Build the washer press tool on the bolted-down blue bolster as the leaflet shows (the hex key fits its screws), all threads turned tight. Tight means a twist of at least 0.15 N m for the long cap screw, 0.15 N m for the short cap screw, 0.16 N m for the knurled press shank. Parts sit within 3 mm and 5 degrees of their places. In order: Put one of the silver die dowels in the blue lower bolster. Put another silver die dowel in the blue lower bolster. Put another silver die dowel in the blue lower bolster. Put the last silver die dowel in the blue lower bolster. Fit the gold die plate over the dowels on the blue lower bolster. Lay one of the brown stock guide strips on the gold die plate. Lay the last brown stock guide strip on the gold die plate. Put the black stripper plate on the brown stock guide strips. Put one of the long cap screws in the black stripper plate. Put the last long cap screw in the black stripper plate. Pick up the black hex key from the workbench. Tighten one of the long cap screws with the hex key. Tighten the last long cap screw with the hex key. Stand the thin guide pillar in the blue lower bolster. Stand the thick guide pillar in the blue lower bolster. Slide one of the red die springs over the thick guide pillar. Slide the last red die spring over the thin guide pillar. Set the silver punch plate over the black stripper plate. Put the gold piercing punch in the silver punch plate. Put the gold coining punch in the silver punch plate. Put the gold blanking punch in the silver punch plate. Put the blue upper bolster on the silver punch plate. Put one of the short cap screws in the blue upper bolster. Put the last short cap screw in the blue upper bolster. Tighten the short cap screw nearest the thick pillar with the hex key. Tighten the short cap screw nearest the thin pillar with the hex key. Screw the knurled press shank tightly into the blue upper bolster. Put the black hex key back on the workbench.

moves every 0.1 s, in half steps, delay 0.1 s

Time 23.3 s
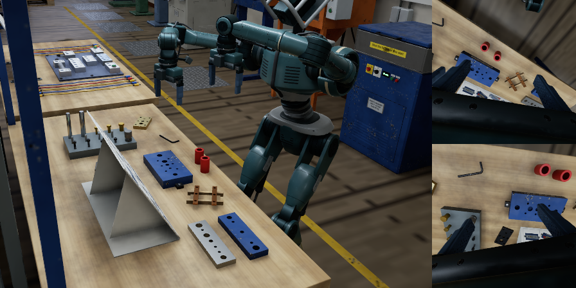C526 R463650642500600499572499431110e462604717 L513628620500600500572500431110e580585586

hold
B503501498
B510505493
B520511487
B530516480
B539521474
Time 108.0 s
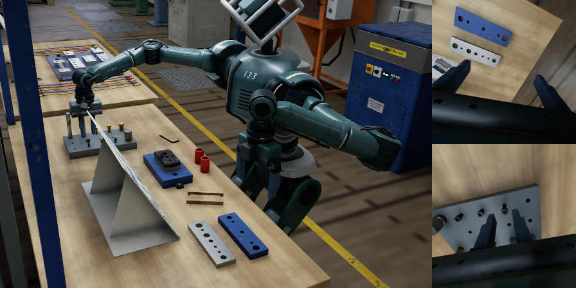C526 R386687636499600500410499456029e443615683 L532648491500600500559500419110e603618487

R500534500
R500530500
R500518500
hold
hold
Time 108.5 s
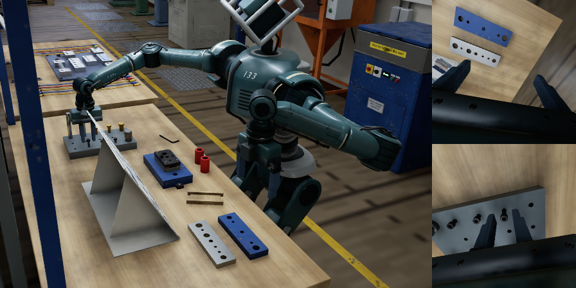C526 R386693636499600500410499456029e442618682 L532648491500600500559500419110e603618487

R500500500500500500471
hold
hold
hold
hold
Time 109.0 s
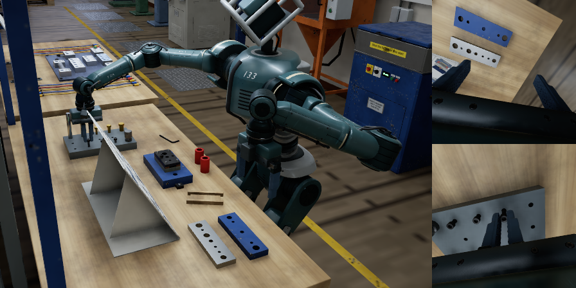C526 R386693636499600500410499456012e442618682 L532648491500600500559500419110e603618487

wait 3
R500478500
R504454499
R525434492
R553432481
R583444470
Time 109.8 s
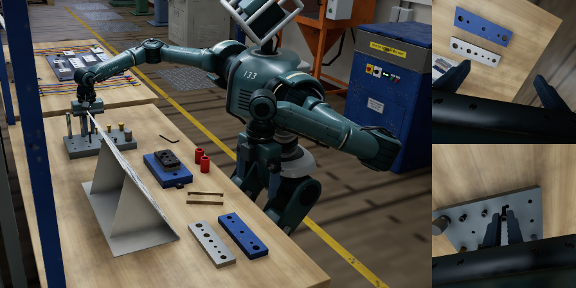C526 R392681634499600500410499456012e444613687 L532648491500600500559500419110e603618487

R609462461e517474535
R623476457500498498500
R626482455
R625486457
R626486455
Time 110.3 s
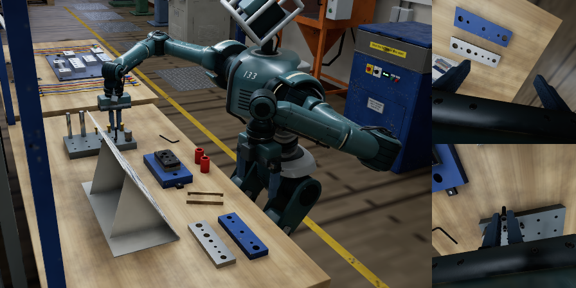C526 R422674623499600500410499455012e448608694 L532648491500600500559500419110e603618487

R626486455
R626488453e490480474
R626488453500498498500
R626492455
R617506458
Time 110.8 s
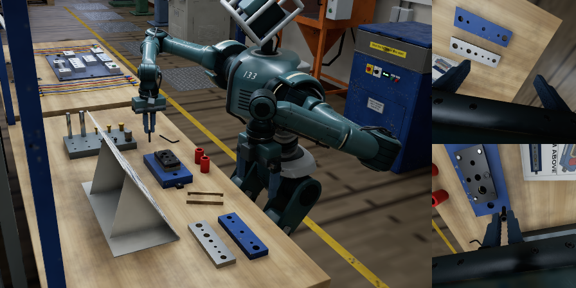C526 R455670611500600500411500455012e445604685 L532648491500600500559500419110e603619487

R604522462
R570538474
R534542487
R509528495
R502510500
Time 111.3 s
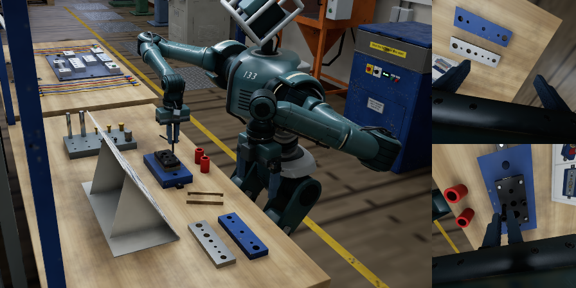C526 R471678606501600500411501455012e441607674 L532648491500600500559500419110e603619487

hold
R500500500
hold
R498502500
R498504502498498500500
R498506502
R500508502
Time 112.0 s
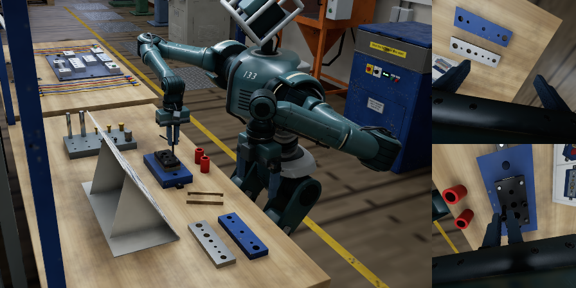C526 R471678606501600499411500454012e441607675 L532648491500600500559500419110e603619487

R500512500
R500514500
R500510500
hold
hold
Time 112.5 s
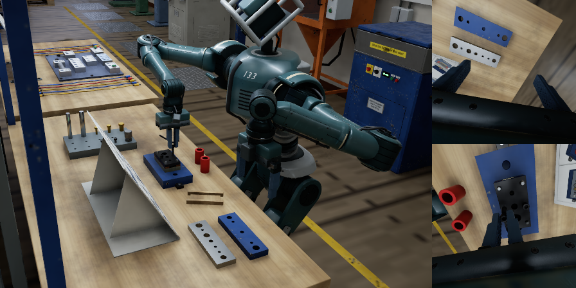C526 R471681606501600499411500454012e441609674 L532648491500600500559500419110e603619487

hold
R500512500e498498498
R500524500
R500530500
R498528500
R498524500
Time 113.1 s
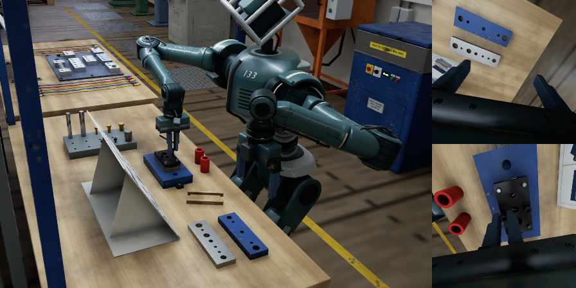C526 R471686606501600499411500454012e440611673 L532648491500600500559500419110e603618487

R500520500
R500512500
hold
hold
R500500500
R500496500
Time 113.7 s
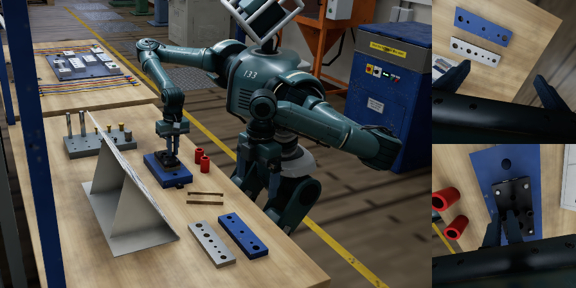C526 R471688606501600499411500454012e440612673 L532648491500600500559500419110e603618487

hold
hold
hold
R500500500500500500514
R500502500
hold
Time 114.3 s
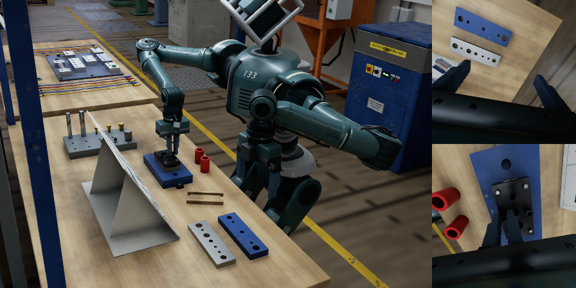C526 R471688606501600499411500454019e440612673 L532648491500600500559500419110e603618487

hold
R500498500
R500482500
R497466504
R484470524500498500500
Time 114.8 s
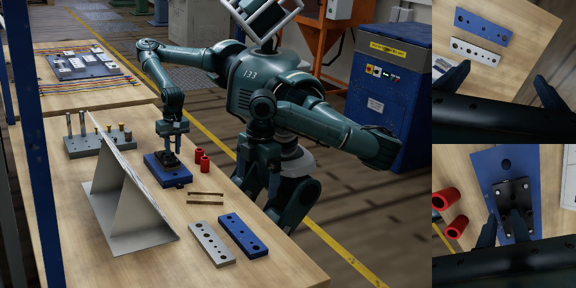C526 R470686606501600499411500454026e440610674 L532648491500600500559500419110e603618487

R467484548500494500500
R453504576500492500500
R444516597502490500500
R446522611502488500500e567512627
R453522616500486500500
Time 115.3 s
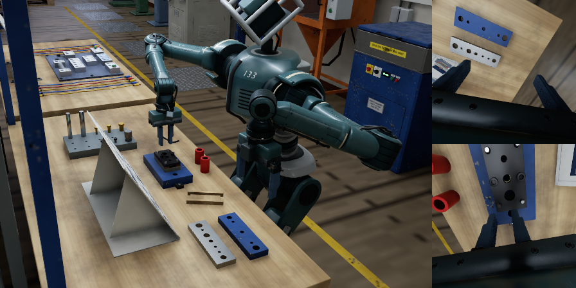C526 R460685624501600499414500448026e451612700 L532648491500600500559500419110e603618487

R465522620500486500500
R476524624502488500500
R490524626502488500500
R500524625502488500500
R511526621502488500500
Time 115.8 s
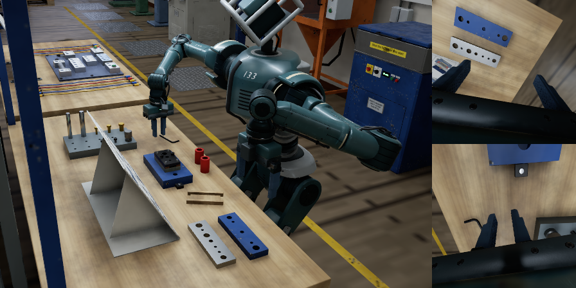C526 R452691656501600499421500439026e481619727 L532648491500600500559500419110e603619487

R517528607502488500500e621520546
R514532575502492500500e579516524
R504532539
R500522514502498500500
hold
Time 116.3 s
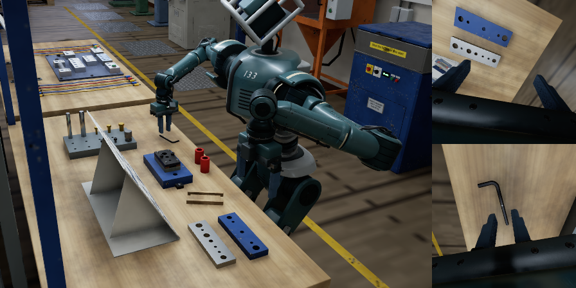C526 R455699676500600500425500434026e499622734 L532648491500600500559500419110e603618487

hold
R500500500
R500502500
R500514498500502500500
R498526498
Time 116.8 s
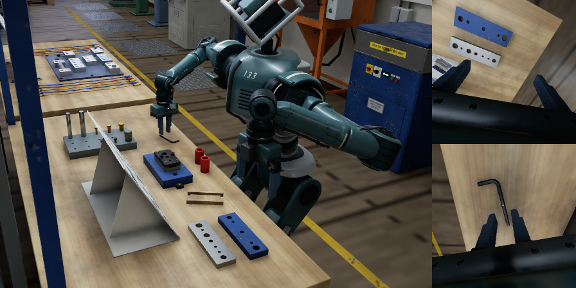C526 R455700676500600500425500434026e498622734 L532648491500600500559500419110e603618487

R498532498500502500500
R500528500
R500516500
R500506500
hold
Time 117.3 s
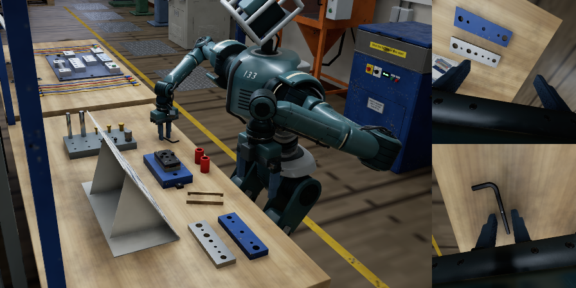C526 R455706676500600500425500434025e495621733 L532648491500600500559500419110e603618487

R500502500500500500475
hold
hold
hold
hold
hold
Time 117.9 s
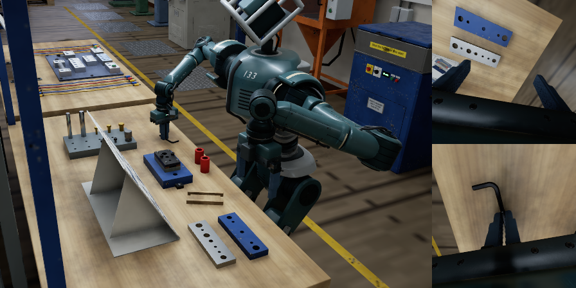C526 R455706676500600500425500434006e495621733 L532648491500600500559500419110e603618487

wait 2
R500484500
R502470500
R500462500
R500466500
R500478500
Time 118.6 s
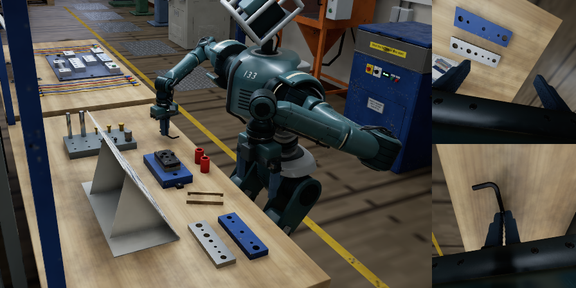C526 R455699676500600500425500434006e498621734 L532648491500600500559500419110e603618487

hold
hold
hold
B500498500
B502492500
B504483500
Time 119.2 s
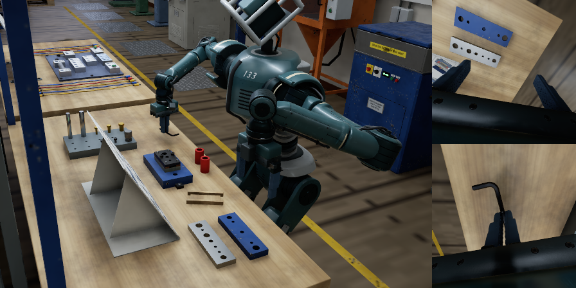C526 R454698677500600500425500434006e498621735 L531648491500600500559500419110e603618488

B507475500
B508471500
B508470500
B507472500
B506476500
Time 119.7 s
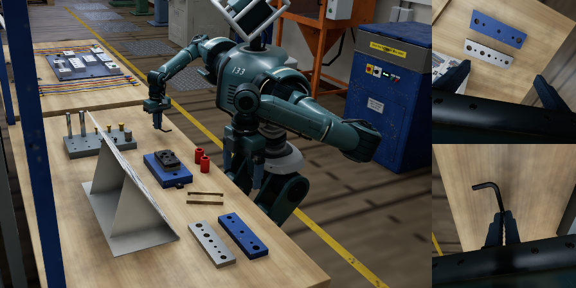C526 R444698688500600500425500434006e488621746 L521648503500600500559500419110e593618499

B504484500
B502493500
hold
hold
hold
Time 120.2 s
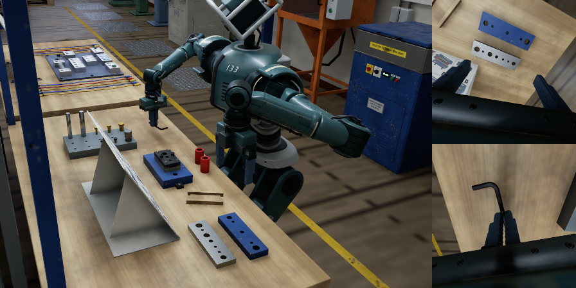C526 R442698691500600500425500434006e485621749 L519648506500600500559500419110e590618502

hold
hold
hold
R501492478496492497500 L485500520506502503460
R501482454490484497500 L465502544511502506460
R499468421484474496500 L441502570517504509460
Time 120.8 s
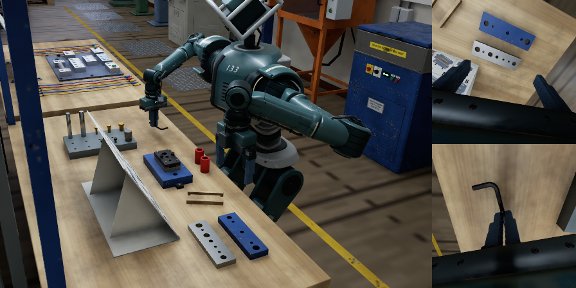C526 R442697688501600498427500431006e482621748 L517648509498600502559503419104e588617501

R500460399481466493500 L427502588525506512460
R503454383477460493500 L416502603528508514460
R501452379475460494500 L414502607528508516460
R502450377474460496500 L411500611528506518460
R502452377472460498500 L412500609530506518500e425476485
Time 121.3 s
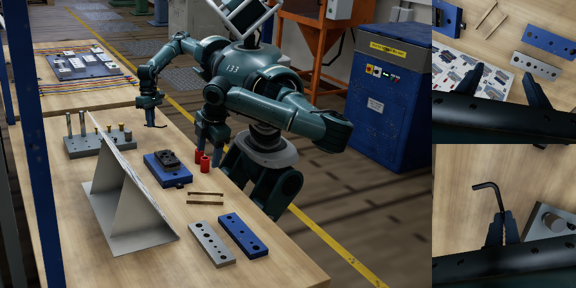C526 R442686660509598481452488413006e460617739 L496649534488596524552527419059e571611495

R502452377470460500500e424472441 L412500609530506518500e419474490
R502450377469462502500e428468435 L412498607530506518500
R502448377469462504500 L412498609530506518500
R502450377469462504500 L412500605528506518500
R500450377469464506500 L414498603527506520500
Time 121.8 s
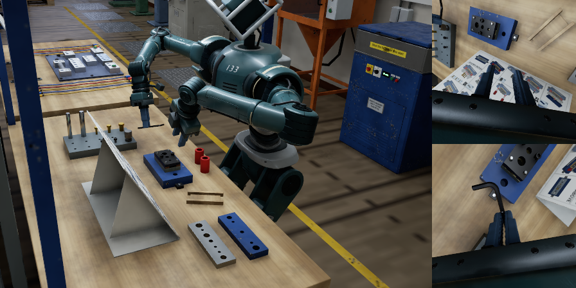C526 R443673628519591462485464408006e442610721 L474649562477584549542554427032e547607494

R500448377467464507500 L420498596525504520500
R501448379466466509500e457490423 L439498574520502515500e433506515
R501448379464466511500e463494422 L458498553513502510500
R499450383466470511500e468498425 L478498525507500507500
R499456393468472512500
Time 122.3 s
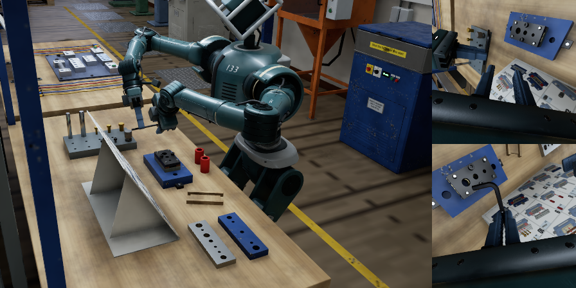C526 R444660596528579445517439422006e430608700 L458648582470572563532570436032e531609497

R498464417474480510500
R498476443483486508500
R498486471
R499496490496498501500
R498500500
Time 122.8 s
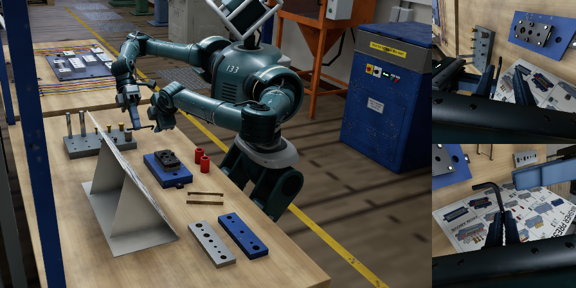C526 R444653580531571437531430436006e427610690 L457648582469571563531571437032e531609497

hold
hold
hold
L490504511
L485510520
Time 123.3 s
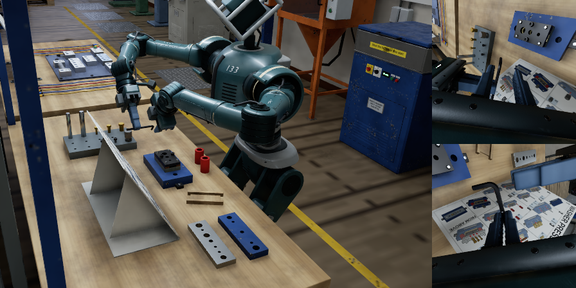C526 R444653580531571436531429437006e427610690 L457649583468571563531571437032e530609497

L482516526
L484520524
L489520521500502502500
L491518517
L495512509500500500500
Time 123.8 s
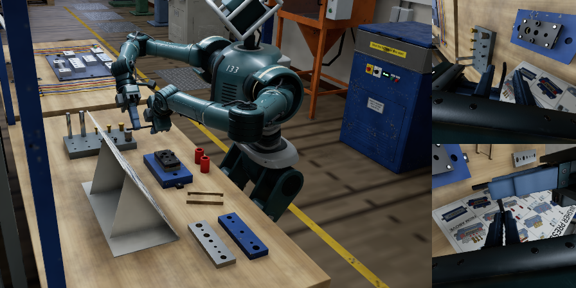C526 R444653580531571436531429437006e427610690 L453653589469571564530571436032e523610500

hold
L500500500
L502498500500500500468
hold
L500500500
hold
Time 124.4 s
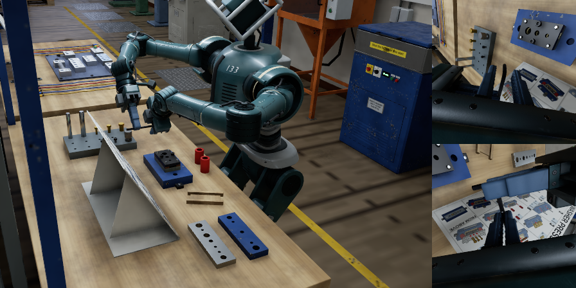C526 R444653580531571436531429437006e427610690 L453654589469571564531571436018e523610500

hold
hold
hold
hold
R500500500500500500516
hold
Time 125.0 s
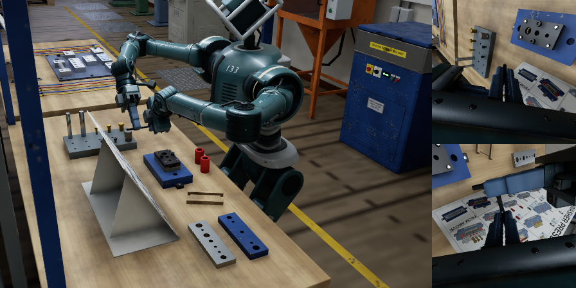C526 R444653580531571436531429437006e427610690 L453654589469571564531571436005e523610500

hold
hold
hold
hold
R494486513
R488472525
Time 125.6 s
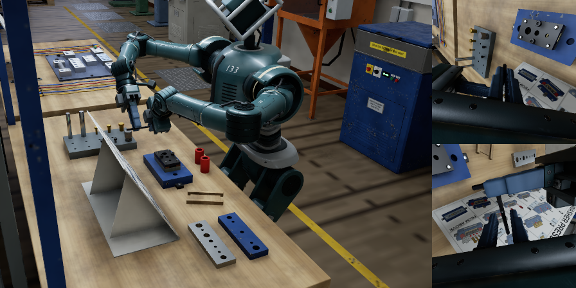C526 R444653580531571436531429437022e428610691 L453654589469571564531571436005e523610500

R486466530
R488470531502502498500 L500500500498496498500
R490484541509508495500 L503510505497482481500
R491496559518518490500 L508520513493466463500
R491504592531530484500e528476561 L513528520489448448500e450440535
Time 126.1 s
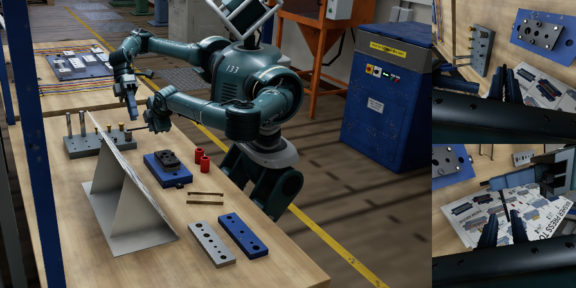C526 R441646590530573438527431433022e431608700 L454655590470574560542567439005e519607502

R489504618539542481500e538472576 L515534520486434441500e440430550
R487504633543550482500e547480581 L517536521482424441500
R486506639545554482500e553492584 L517534521480420445500
R484506641543556484500e556502577 L517534521477416450500
R486504641542556488500 L517532521474414456500
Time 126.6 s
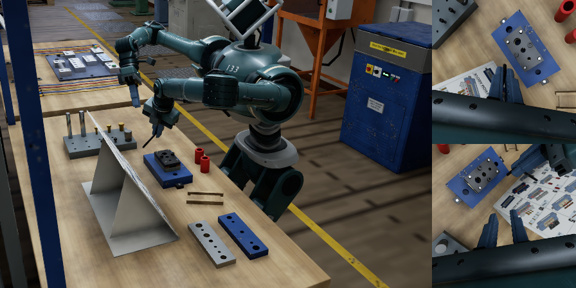C526 R437647622521587456484459410022e443604722 L458664596484593532595524478005e503590518

R486504641542558492500 L518534519471414462500
R486504641539560494500 L518536519470416469500
R484504641539562497500 L512540514475434480500e458482581
R485504643536564499500 L509540509483458490500e469496558
R484502637534562503500 L504526503493482495500e484504528
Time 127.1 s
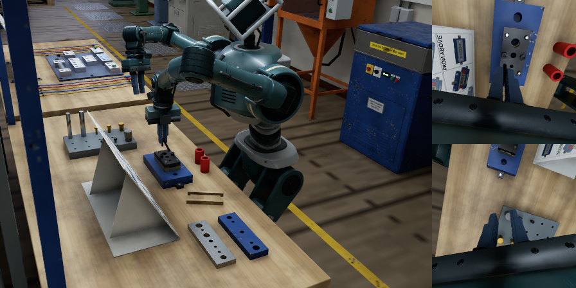C526 R433648659509598480436490424022e460612738 L462674600499600502590500543005e490584540

R486500627531556507500
R489500602525546506500
R494500570518532505500 L500500500
R495500536510516503500
hold
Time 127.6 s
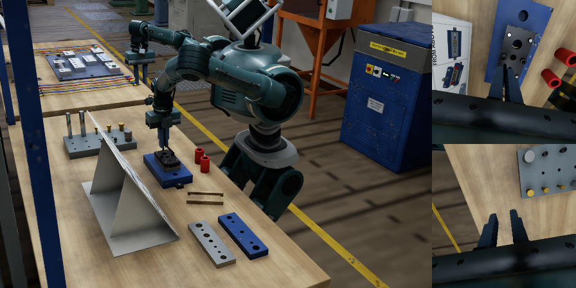C526 R430648685501600499411500455022e470619744 L462677600500600500588500547005e490584540

hold
R500500500
L500502502
L493512505
L489522508500502500500
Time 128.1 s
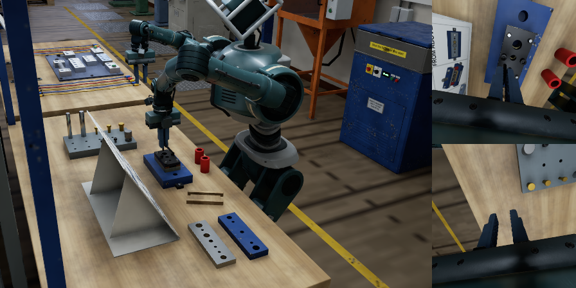C526 R430648685500600500410500456022e470619744 L462678601500600500588500547005e489585541

L491522507
L498516502
L500516500500500502500
L502518500
L500512500
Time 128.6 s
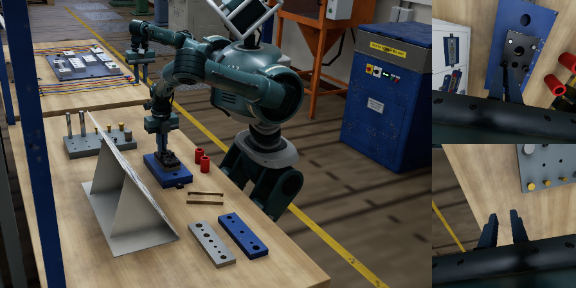C526 R430648685500600500410500456022e470619744 L461683601500600500589500546005e487588543

hold
hold
L500506500500500500514
hold
L500504500
hold
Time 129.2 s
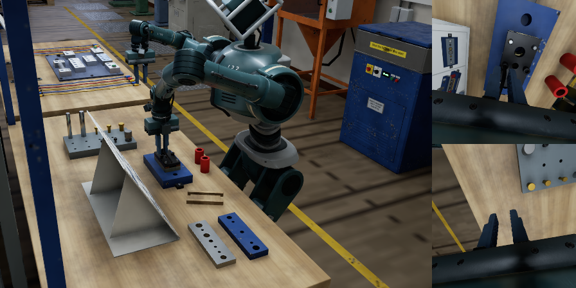C526 R430648685500600500410500456022e470619744 L461684601500600500589500546019e487588543

L495496507
L488494525
L486496538
L490498543
L509498538500500500481
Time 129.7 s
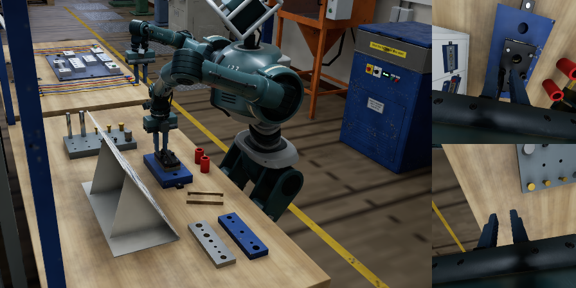C526 R430648685500600500410500456022e470619744 L458683607500600500589500546019e484589548

L536498527
L555500498
L559500454
L531500422e533480438
L488500411e532494434
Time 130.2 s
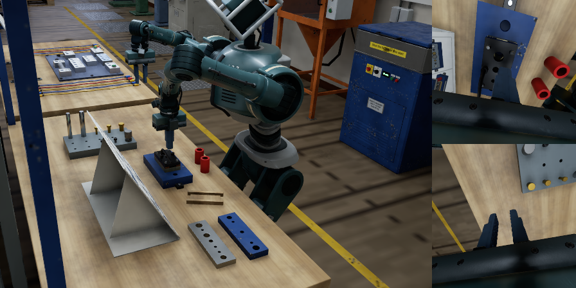C526 R430648686500600500410500456022e470619744 L469683605499600500589501546000e488585543

L447502432e517512452
L418502468e494528487
L415502514e474530527
L433500557e463526557
L472500583e466516570
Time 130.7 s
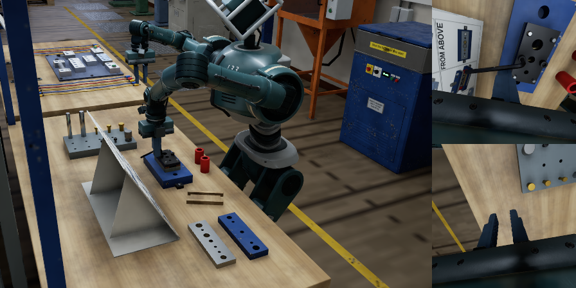C526 R430648685500600500410500456022e470619744 L453683597500600500589500546000e486591543

L517500589e476500565
L560500563e494482542
L585498524e509470509
L584500478e522468475
L562500436e530474444
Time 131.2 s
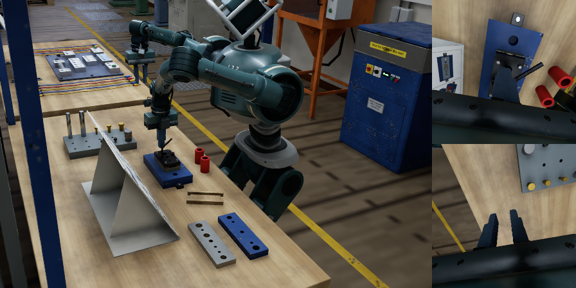C526 R430648686500600500410500456022e470619744 L464683611499600500589501546000e485586550

L520502414500500498500e532488430
L474500413e528504433
L436502442e510518461
L411502483
L417502530
